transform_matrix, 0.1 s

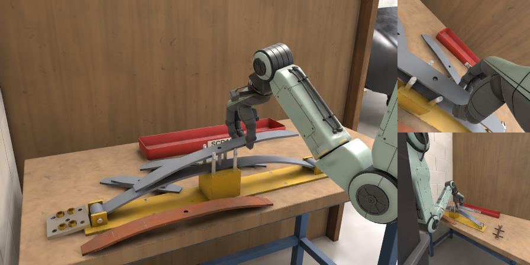R 497 -158 157, -7 -12 -99, 85 -52 1, 39, tips 21 26 149, 31 84 150, 9 84 150, -14 51 68. Base. Camera 85 653 516, 53 -77 -35, -82 -57 0
matrix: 0.518 0.853 -0.066 0.497 0.844 -0.522 -0.121 -0.158 -0.137 0.007 -0.991 0.157; gripper: 0.039; thumb: 0.021 0.026 0.149; index: 0.031 0.084 0.150; middle: 0.009 0.084 0.150; ring: -0.014 0.051 0.068
base: 0.000 0.000 0.000

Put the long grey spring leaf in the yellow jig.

matrix: 0.518 0.853 -0.059 0.496 0.847 -0.522 -0.106 -0.158 -0.121 0.005 -0.993 0.154; gripper: 0.024; thumb: 0.023 0.056 0.140; index: 0.029 0.069 0.146; middle: 0.008 0.069 0.144
